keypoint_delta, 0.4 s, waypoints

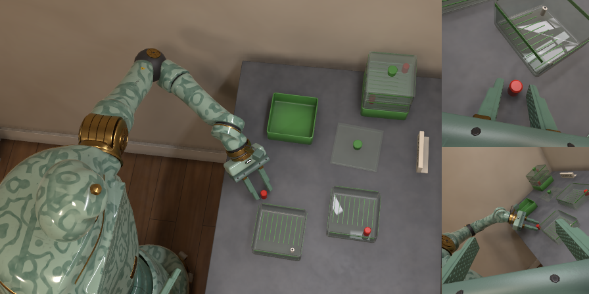R -162 1463 326, 40 25 88, 79 40 -47, 110. L -27 1774 664, 40 71 -58, -82 0 -57, 34. Base. Camera 1801, -7 91 41, 100 8 0

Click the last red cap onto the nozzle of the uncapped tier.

R500500500 L500499500528501519473501481 B500500500
